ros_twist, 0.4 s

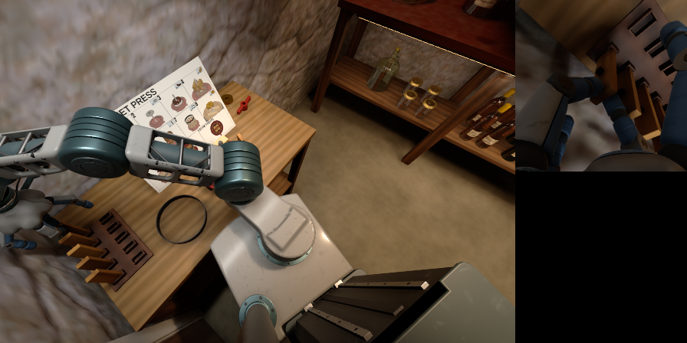R 417 539 135, -4 11 -99, -94 -33 0, 7, tips 0 -10 158, 89 0 157, 0 15 161, -65 0 158. Base. Camera -5 130 738, 40 -25 -88, -52 -85 0

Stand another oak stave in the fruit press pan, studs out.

twist: {linear: {x: -0.001, y: 0.001, z: 0.033}, angular: {x: 0.00, y: 0.00, z: 0.00}}
gripper: {position: 0.000}
thumb: {thumb_x: 0.000, thumb_y: 0.004, thumb_z: -0.003}
index: {index_x: 0.000, index_y: 0.000, index_z: 0.000}
middle: {middle_x: 0.000, middle_y: 0.000, middle_z: 0.000}
ring: {ring_x: 0.000, ring_y: 0.000, ring_z: 0.000}
cmd_vel: {linear: {x: 0.000, y: 0.000}, angular: {z: 0.000}}
